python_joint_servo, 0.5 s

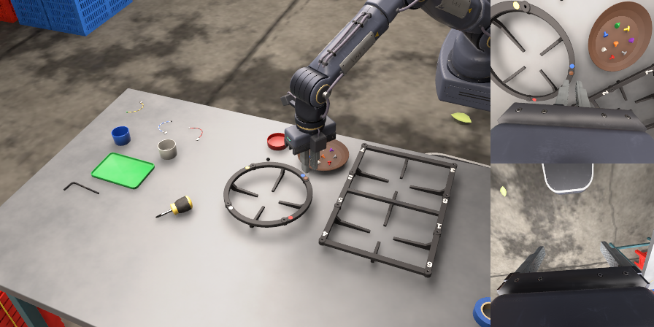R joints -43 33 -10 75 -11 84 36, 445 6 320, 0 0 -100, 0 100 0, 110. L joints 47 43 -28 57 11 65 78, 328 707 83, 0 0 -100, -56 -83 0, 13. Torso joints 513. Camera -29 1546 910, 40 -63 -67, -87 -49 -7
right.servo_j([-0.757, 0.575, -0.179, 1.303, -0.192, 1.474, 0.636])
right.gripper.move(0.110)
left.servo_j([0.813, 0.753, -0.485, 0.989, 0.195, 1.138, 1.366])
left.gripper.move(0.013)
torso.move(0.513)

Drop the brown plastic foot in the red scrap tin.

left.servo_j([0.811, 0.782, -0.481, 0.989, 0.201, 1.112, 1.374])
